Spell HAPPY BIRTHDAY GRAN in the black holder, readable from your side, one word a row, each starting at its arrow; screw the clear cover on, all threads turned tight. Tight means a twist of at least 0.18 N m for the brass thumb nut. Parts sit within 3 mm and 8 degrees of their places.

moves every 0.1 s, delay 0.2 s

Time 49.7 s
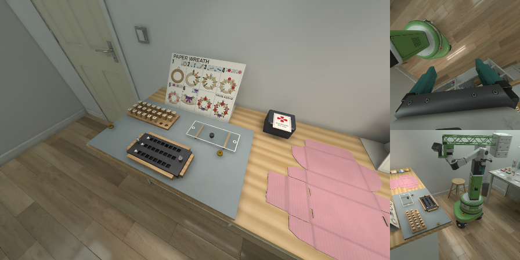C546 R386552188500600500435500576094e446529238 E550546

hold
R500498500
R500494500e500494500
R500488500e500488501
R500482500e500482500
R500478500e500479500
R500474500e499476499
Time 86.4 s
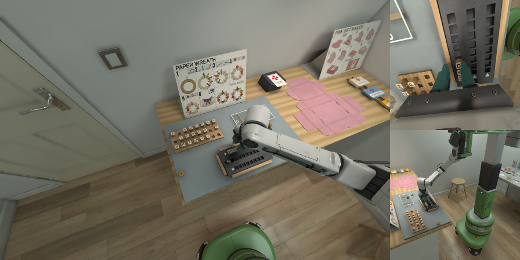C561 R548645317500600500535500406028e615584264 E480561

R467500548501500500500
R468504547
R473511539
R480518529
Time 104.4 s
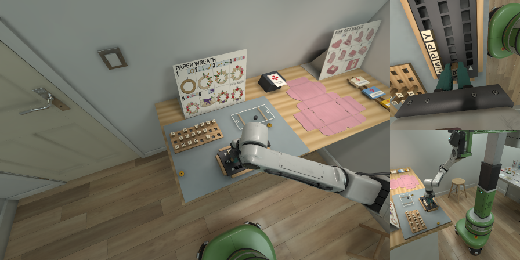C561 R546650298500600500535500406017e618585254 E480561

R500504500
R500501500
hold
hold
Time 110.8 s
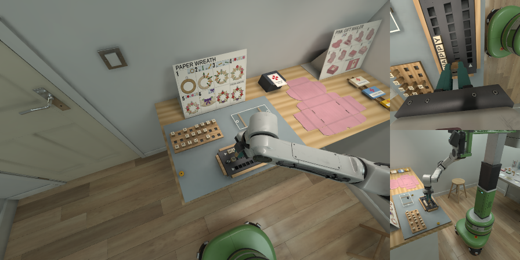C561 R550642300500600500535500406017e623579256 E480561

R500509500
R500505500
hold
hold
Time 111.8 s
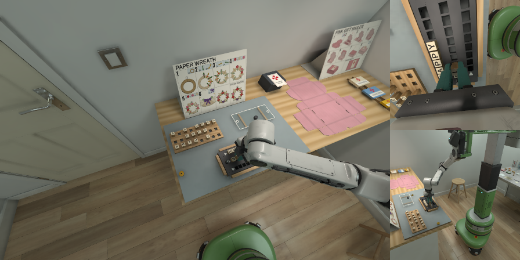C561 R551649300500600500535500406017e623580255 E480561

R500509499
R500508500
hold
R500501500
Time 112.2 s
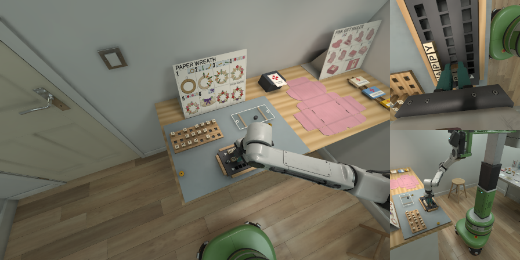C561 R551653300500600500535500406017e622581255 E480561

hold
hold
R500500500500500500511
hold
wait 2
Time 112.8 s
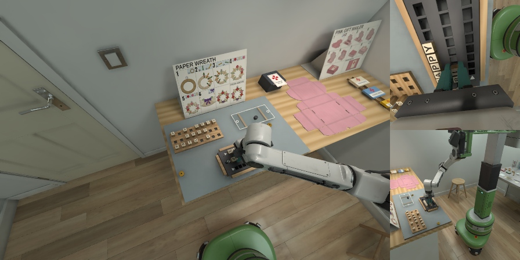C561 R551653300500600500535500406020e622581255 E480561

hold
hold
R500495500
R500488500
R492481502
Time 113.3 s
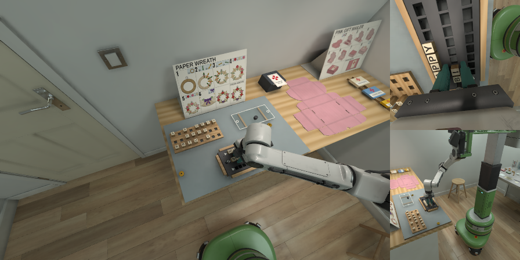C561 R551653300500600500535500406028e622581255 E480561

R478476505
R464479509e476512526
R454488512e465518530
R449496513
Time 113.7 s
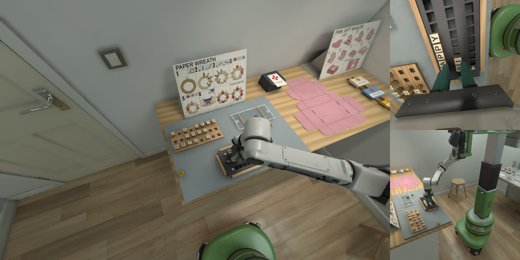C561 R543644302500600500535500406028e618582261 E480561

R447499513
R447500513
R448500514
R448500514
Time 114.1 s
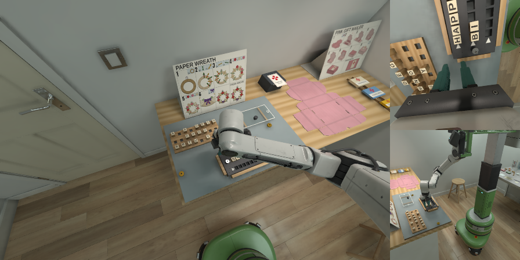C561 R521643308500600499535500406028e600589274 E480561

R447499514
R448501514
R449503513
R456509512
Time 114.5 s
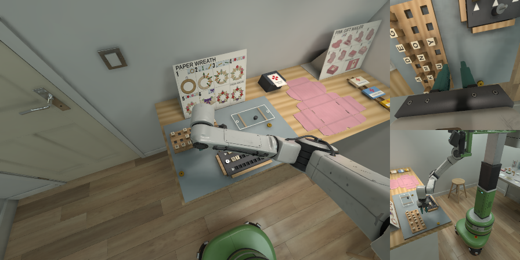C561 R500643313500600499535499406028e580591285 E480561

R467516509
R481520506
R492520504
R499515502
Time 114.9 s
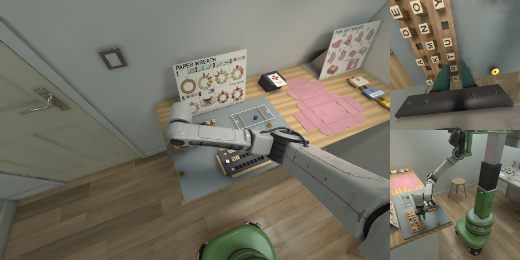C561 R485649317500600499535499406028e566591290 E480561

R501510500
hold
hold
R500500501
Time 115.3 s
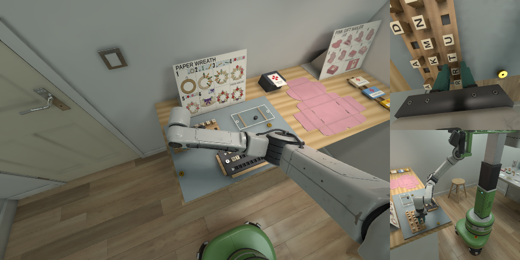C561 R485654317500600500535500406028e565592288 E480561

hold
hold
R501499500500500500482
hold
hold
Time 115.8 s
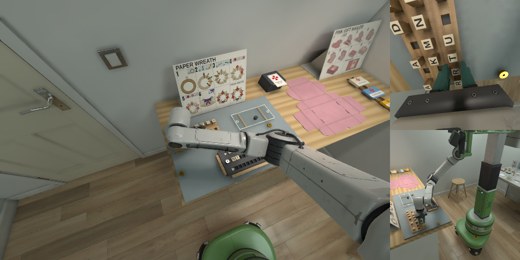C561 R485654317500600500535500406028e565592288 E480561

hold
hold
hold
hold
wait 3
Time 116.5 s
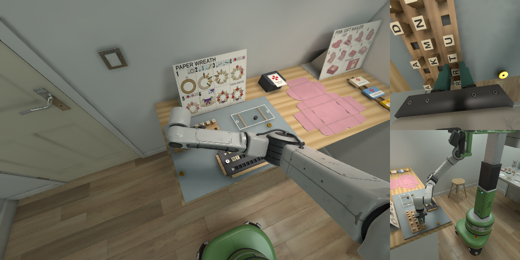C561 R485654317500600500535500406018e566592288 E480561

R500499500
R500492500
R500483499
R504469499
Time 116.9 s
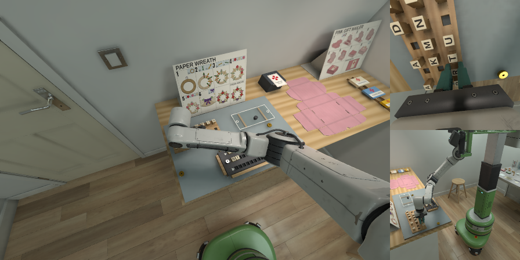C561 R485653317500600500535500406017e566592289 E480561

R510459497e512490508
R526463494e526491504
R541475492e542487501
R551488489e550489492
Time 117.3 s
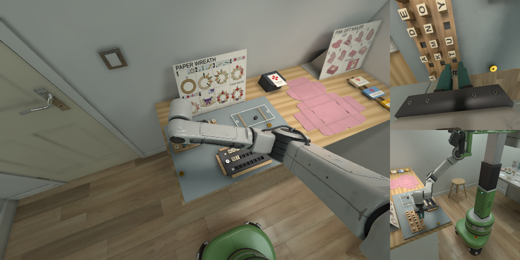C561 R490639316499600500535500406017e572589291 E480561

R554496488e551493483
R555500487
R556501487
R556501487500500499500
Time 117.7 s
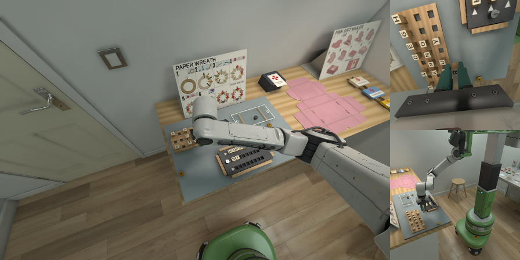C561 R511636312499600500535501406017e592586284 E480561

R555501487
R555500488
R554500488
R553504488
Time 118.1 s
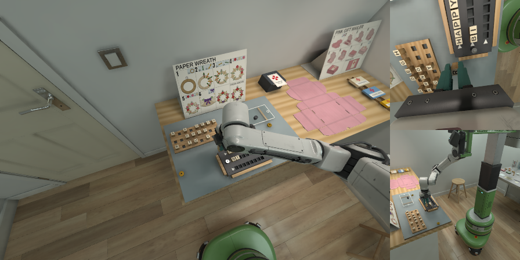C561 R534636307500600501535501406017e612582271 E480561

R549508489
R536517492e518497466
R521524495e505507475
R508524498
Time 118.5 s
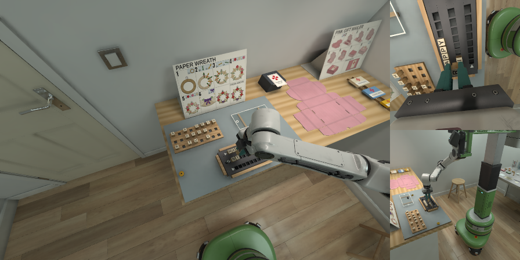C561 R553639302500600500535500406017e625576256 E480561

R503518500
R500511500
R500506500
hold
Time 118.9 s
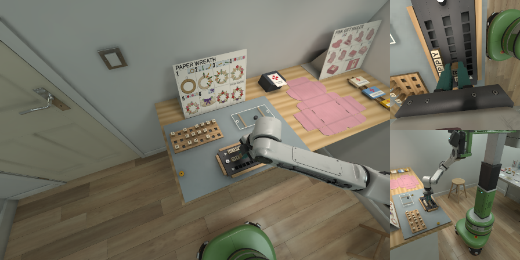C561 R556647302500600500535500406017e625579253 E480561

R500501500
hold
hold
hold
R500501499
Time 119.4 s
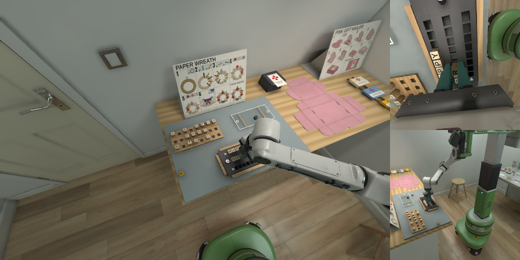C561 R556648302500600500535500406017e625579253 E480561

R500504500
R500508500
R500510500
R500509500
R500507500
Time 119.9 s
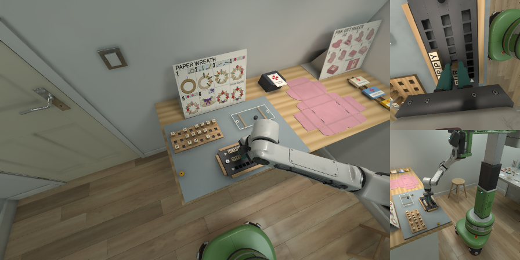C561 R556651302500600500535500406017e624580252 E480561

hold
hold
hold
R500501500500500500511
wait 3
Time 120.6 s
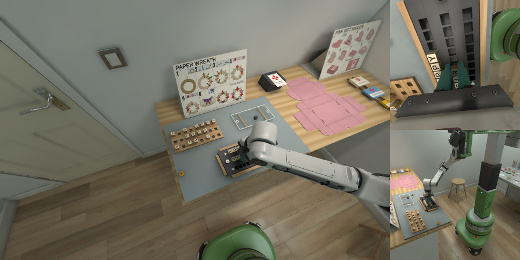C561 R556653302500600500535500406017e624580252 E480561

hold
hold
R499495499
R499486500
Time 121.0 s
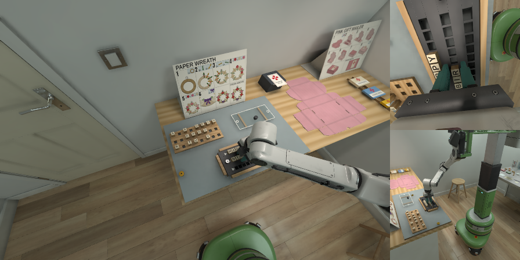C561 R556653302500600500535500406028e624580252 E480561

R491479503
R474475508
R458480512
R448489515e462520536
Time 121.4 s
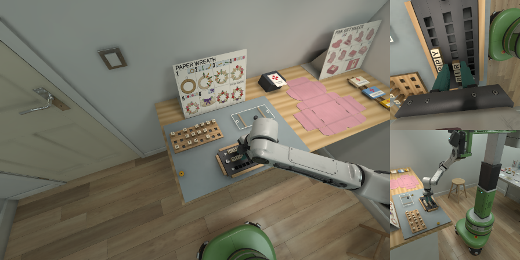C561 R551646303500600500535500406028e622580257 E480561

R445496516
R443499516
R444500516
R444500517
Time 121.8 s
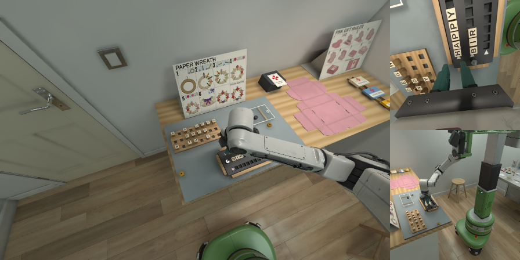C561 R529643310500600500535500406028e605588271 E480561

R444500517
R443501516
R449507515
R458515513
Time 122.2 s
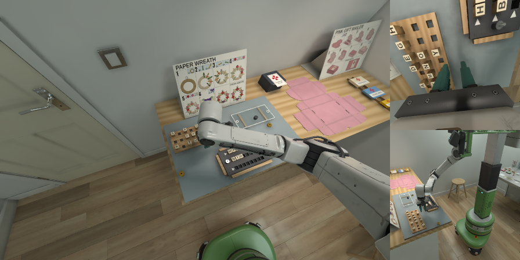C561 R505643316501600500535500406028e584591284 E480561

R472520509
R487521505
R497518502
R501512501
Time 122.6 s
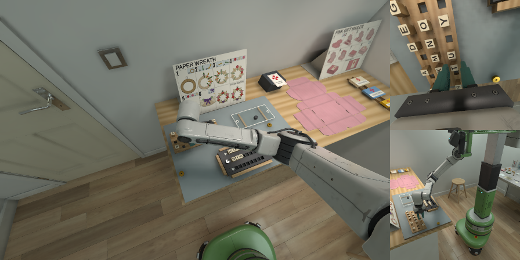C561 R493650320501600500535500406028e572591288 E480561

R501506500
hold
hold
hold
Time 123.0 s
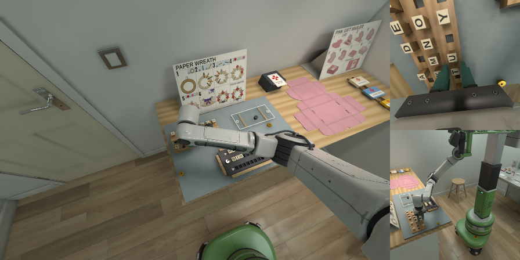C561 R493654320500600500535500406028e572592287 E480561

R500500500500500500482
hold
hold
R500499500
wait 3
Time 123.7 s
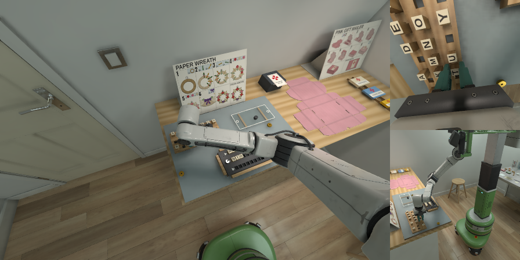C561 R493654320500600500535500406018e572592287 E480561

hold
R500496500
R500489500
R502477500
R505463499
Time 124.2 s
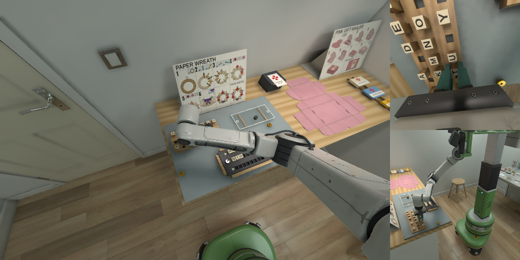C561 R493652320500600500535500406017e572592288 E480561

R516460496e517490505
R531468492e533486502
R545481489e546484496
R552492487e549489486
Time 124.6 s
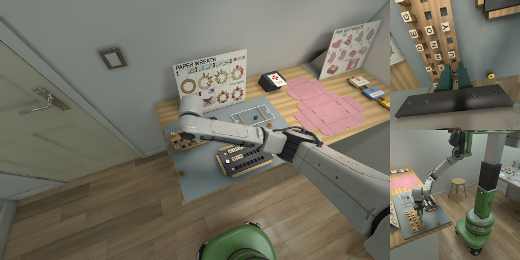C561 R499638318500600501535501406017e580588289 E480561

R553498486e548494477
R553500487
R554500487
R554501486
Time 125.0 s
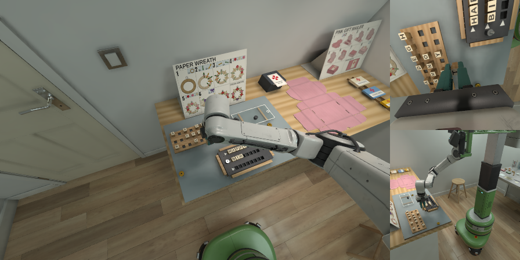C561 R521636313500600501535501406017e600584281 E480561

R553500486
R553500487
R552502488
R550506488e531486460
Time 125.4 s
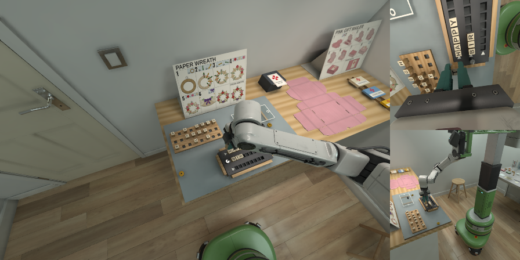C561 R543636308500600501535501406017e618579266 E480561

R540513490e519496462
R526521493e508503473
R512524497e501506486
R505521499
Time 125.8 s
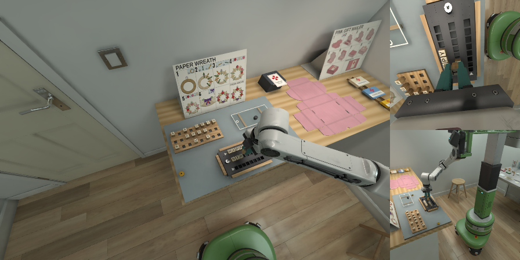C561 R559641304500600500535500406017e627577252 E480561

R501514500
R500509500
hold
hold
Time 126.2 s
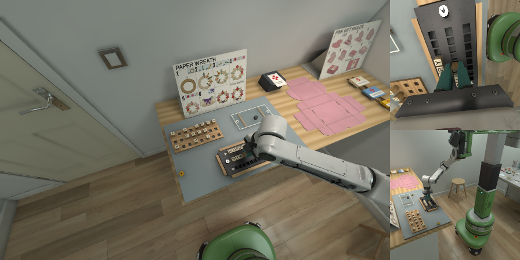C561 R560648304500600500535500406017e626578250 E480561

R500500500
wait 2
R500501500
R500504500
R500507500
R499510500
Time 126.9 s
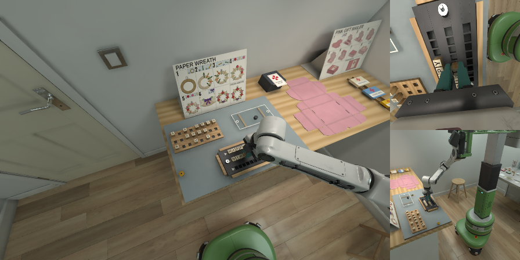C561 R560649304500600500535500406017e626579250 E480561

R499509500
R500507499
hold
R500501500
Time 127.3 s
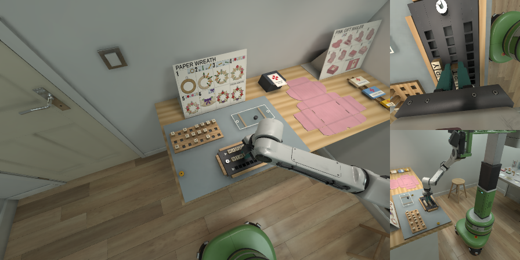C561 R560652304500600500535500406017e625580250 E480561

hold
hold
R500500500
R500500500500500500511
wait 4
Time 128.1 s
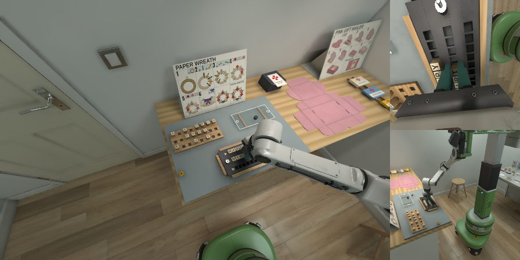C561 R560653304500600500535500406017e625580250 E480561

hold
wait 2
R500495500
R500488500
R495480507
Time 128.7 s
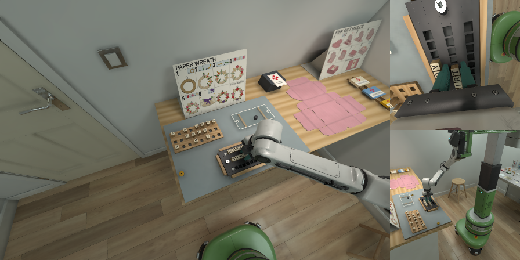C561 R560653304500600500535500406028e625580250 E480561

R486476520
R477479534
R471488542
R468496546
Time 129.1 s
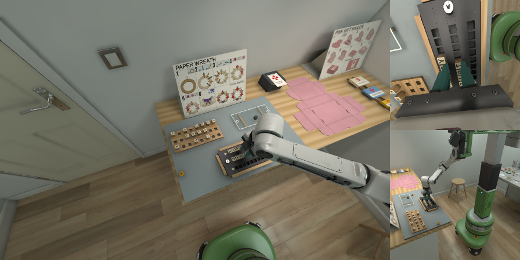C561 R556645309500600500535500406028e622579259 E480561

R467499547
R468500547
R468500547
R468501546
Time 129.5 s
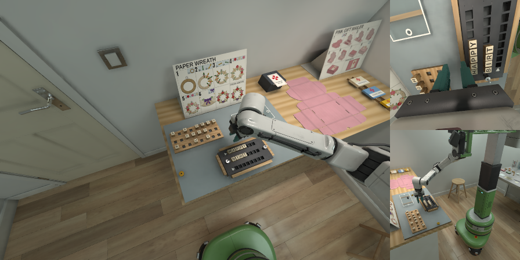C561 R543643328500600500535500406028e609580277 E480561

R469502546
R473508541
R480517532
R488522520
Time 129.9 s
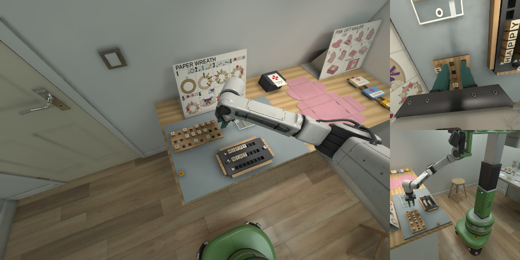C561 R530644347500600500535500406028e593577292 E480561

R495521509
R500516502
R501510500500500500500
R501505500
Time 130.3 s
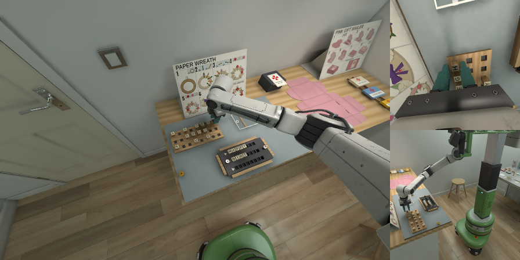C561 R525652354500600500535500406028e586579295 E480561

hold
hold
hold
R500500500500500500482
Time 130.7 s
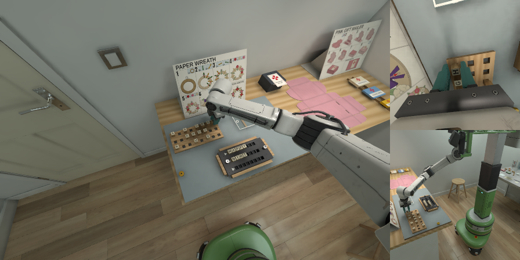C561 R526654354500600500535500406028e586579295 E480561

hold
hold
hold
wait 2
R500495500
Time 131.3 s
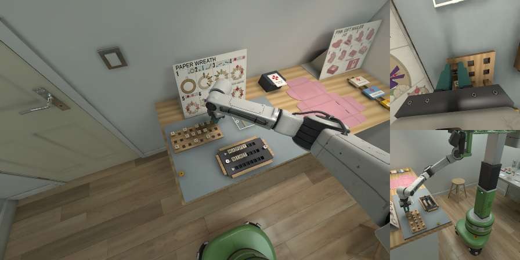C561 R526654354500600500535500406017e585579295 E480561

R500488500
R502475498
R505462494e516487501
R512459485e526488495
